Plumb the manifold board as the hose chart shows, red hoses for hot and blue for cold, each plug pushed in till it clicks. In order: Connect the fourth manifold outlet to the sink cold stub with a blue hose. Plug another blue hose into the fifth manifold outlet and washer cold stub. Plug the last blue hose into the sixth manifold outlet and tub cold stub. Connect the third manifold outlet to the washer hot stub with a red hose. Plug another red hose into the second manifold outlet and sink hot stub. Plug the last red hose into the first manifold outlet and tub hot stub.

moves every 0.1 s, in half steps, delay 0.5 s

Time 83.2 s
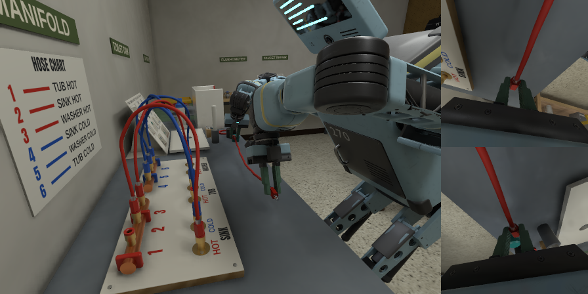C519 R511581529488592538401488498019e563522570 L528580388503593463596507527019e550506339

R477454445468518515500 L443448472527488515500
R479466428469520513500 L453460465525488515500
R481480406471520513500 L466480454523490512500
R485492392473518513500 L479494448521492510500
R488502384473516513500e457476471 L490504445519492508500
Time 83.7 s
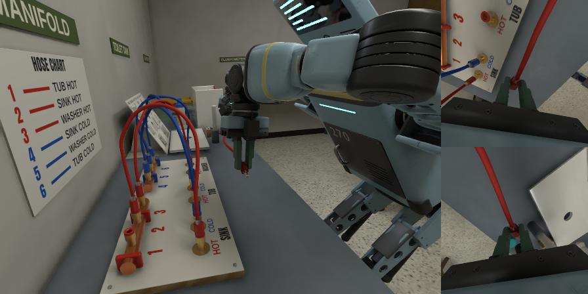C519 R503564523480597514405477521019e566522572 L509561385491599488591513539019e557502328

R490504382475514511500 L493508447517492508500
R492506383475514511500 L496512445515492508500e541522454
R490508382475516511500 L496512443515492508500e543522456
R490506382475516511500 L496512443515492508500e544522458
R490506380475516511500 L496510443515492508500
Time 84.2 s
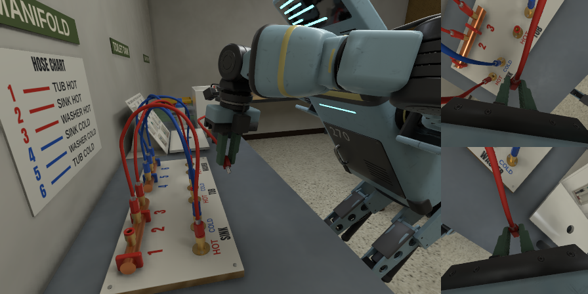C519 R499560498468595492414475544019e558518566 L500556373481598507586513550019e566506315

R492506385475514511500 L496510445515492508500
R489506386475514511500 L493510447517492508500
R488504384475516511500e440500419 L489512447517492508500
R484504384477516512500e442500414 L481510450517492510500
R477506387477516512500e447510410 L462506458521490512500
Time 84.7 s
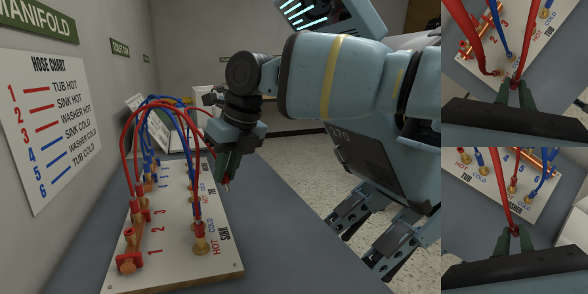C519 R496561466457587477424478561019e542513553 L499559358474594519581511558019e577513304

R471506390475516511500e453520409 L439504470523490514500
R462506398477514512500e461524412 L413502485524490519500
R455506407479512510500e468524418 L394498499526490521500
R452506421481512508500 L385496508526490521500
R451504433483512508500 L384494514524490521500
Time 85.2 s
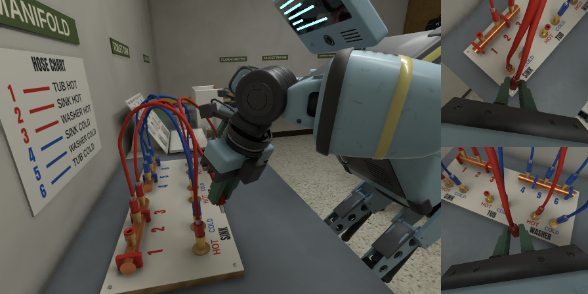C519 R492563435444576466435486575019e526514530 L494561345464587532575507566019e585520298

R454504443485510507500e489510447 L388496517522490520500
R457504449487508507500e493504451 L400494516520492518500
R468500463491506505500 L427494511515494514500
R482502478494504503500 L453496507509496509500
R489498489 L475498506505498507500
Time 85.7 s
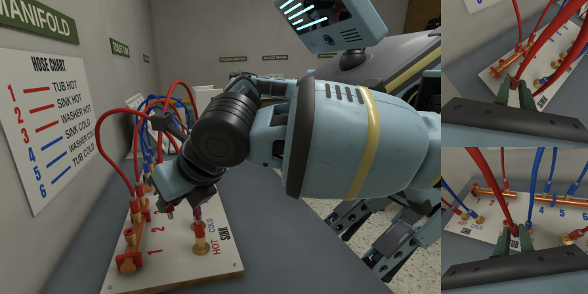C519 R481564411434564460445495584019e518521509 L467561345447570547568502573019e572527305

R494500495 L487498505
R496500498
hold
hold
hold
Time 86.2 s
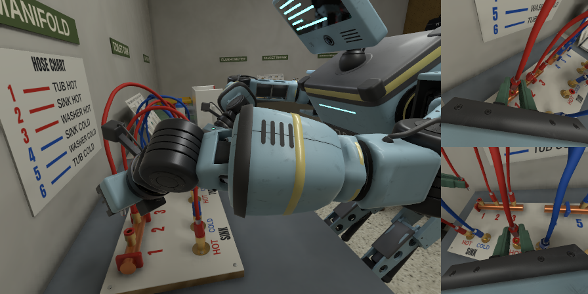C519 R474565402430558459449500586019e517522501 L449560347437558552564500577019e561532315

hold
hold
hold
hold
hold
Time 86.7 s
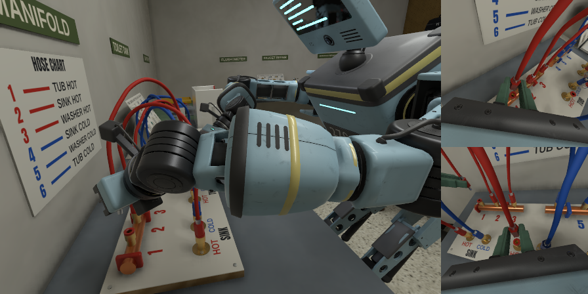C519 R474565401430558459449500586019e517522500 L449560347437558552564500577019e561532316

hold
hold
hold
hold
R505514494 L504514504
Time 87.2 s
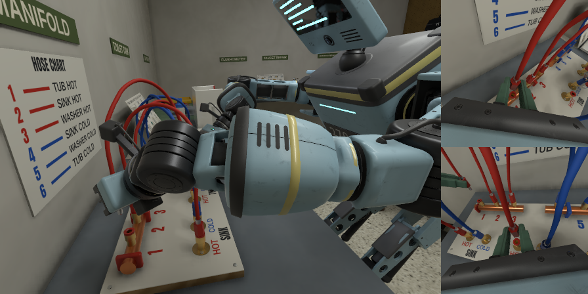C519 R474565401430558459449500586019e517522500 L449560347437558552564500577019e561532316

R507528489 L507528511
R507536489 L507538509
R505534492 L505536507
R502534496 L504536504
R500532498 L500532502
R500530500e500514500 L500530500
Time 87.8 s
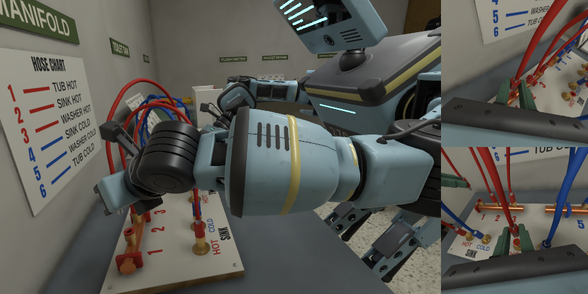C519 R475567401430558459449500586019e517524499 L450562348437558552564500577019e561533315

R500526500e500510498 L500528500
R500526500e500512498 L500524500
R500528500e500514498 L498528500
R498530500 L498534500
R498532500 L498534500
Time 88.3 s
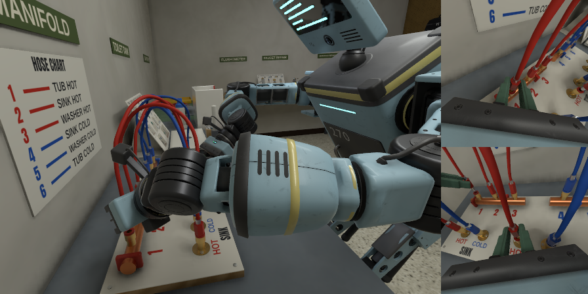C519 R475576399430558459449500586019e517530498 L451572349437558552564500577019e562538315

R498540498 L498540500498500496500
R498546498 L498548500
R498550498503500492500 L498554500
R498552498 L496558500
L498554500
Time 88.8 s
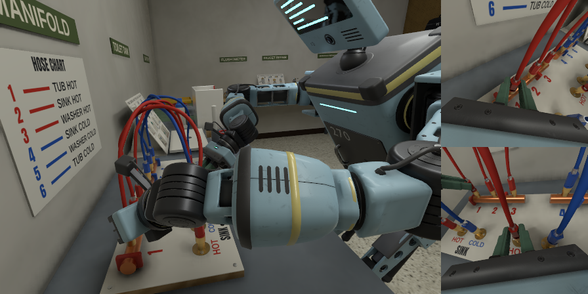C519 R476578399428555458449500586019e517532498 L451574349436556553564501577019e562540315

hold
hold
R498530498 L498532500
R498512498 L498512500
R498504498e500482500 L498504500
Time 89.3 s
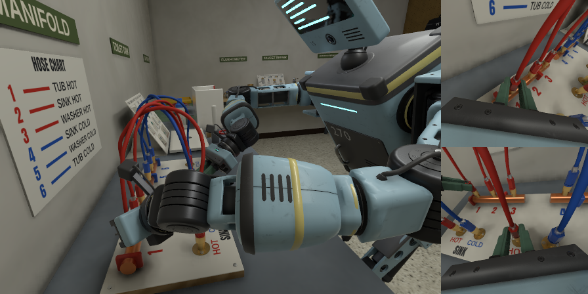C519 R476579399427553458450499586019e517534497 L451575349435554553564501577019e562542315

R498498500 L498498500
R500496500 L498496500
hold
hold
R500496498500500500512 L500496498500500502512
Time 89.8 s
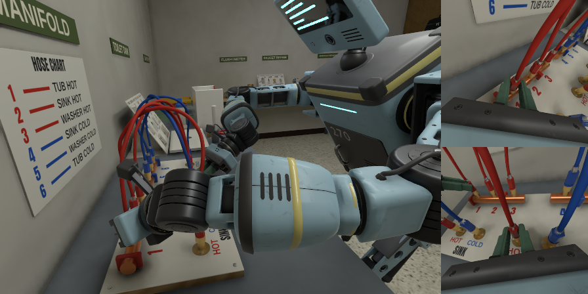C519 R475579399428555458450500586019e517532498 L451575349436556553564500577019e562540315

hold
hold
R500502502500500498500
R513500509 L511500491
R536496522 L533496473500500498500
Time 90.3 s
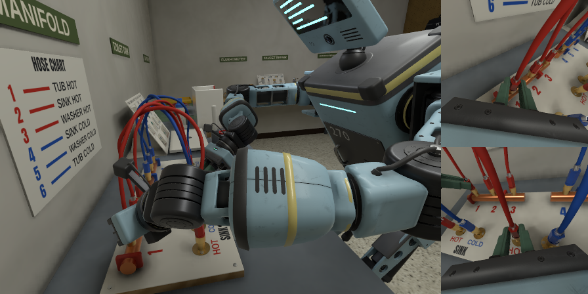C519 R475579399429557459449500586020e517531497 L450575349437558553564500577021e562539315

R557492530505496494508e501484530 L553492455496506496508
R569492535509492489500e503472534 L566492442489516491500e540478460
R569494537512488483512e505470535 L571492439485522486510
R565494537514488481500e506470537 L567492436484526484500
R561496534514486479508e507468529 L567498438482528484509
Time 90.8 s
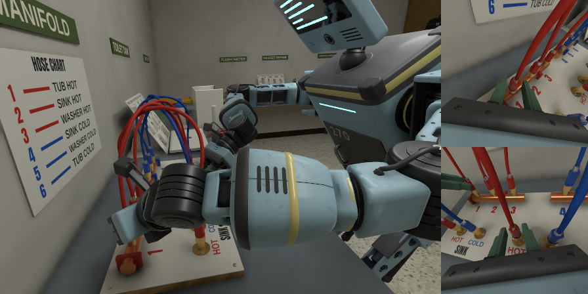C519 R477579400430558458449500586031e517531500 L452574348437557552564500577031e565539312

R561496532514486479500 L564496440482528484500
R555500530514488481505 L558500446482524484504
R542494522512490485500 L544492458485518488500
R527498515507494491500 L529498473491512491500
R514500505 L513500487
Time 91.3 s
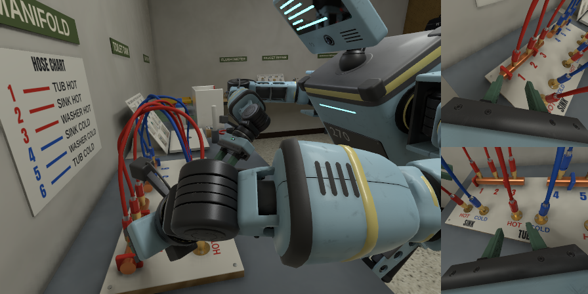C519 R494576410441569459442499582054e518523509 L469572332453569555576501565054e573533304

hold
R500502500500500498500
hold
hold
hold
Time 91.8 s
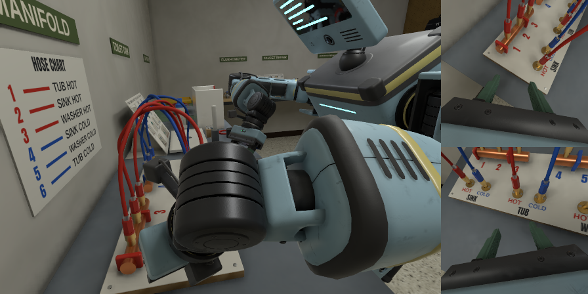C519 R506575416454580461435500576060e519520513 L481571321469580552586500551060e575530303

hold
R500500500
hold
hold
hold
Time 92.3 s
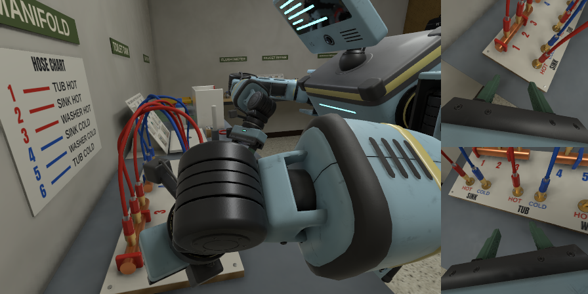C519 R506576416454580461435500576060e519520513 L481571321470580552586500550060e575530303

hold
hold
hold
hold
hold
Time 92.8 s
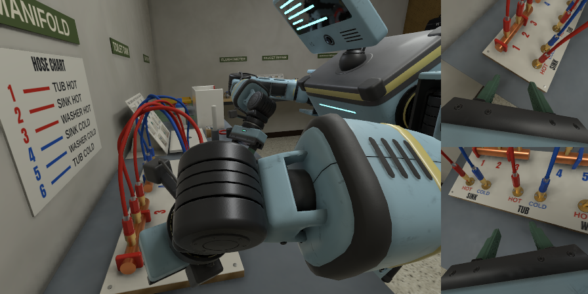C519 R506576416454580461436500576060e519520513 L481571321470580552586500551060e575530303

hold
hold
hold
hold
hold
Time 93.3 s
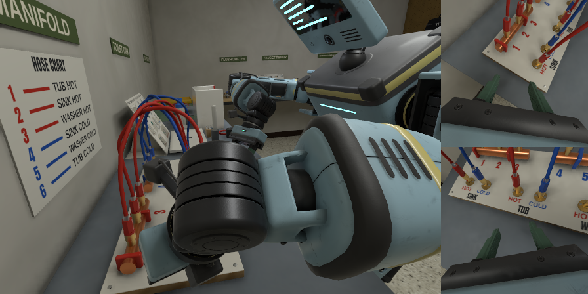C519 R506576416454580461436500576060e519520513 L481571321470580552586500551060e575530303

done
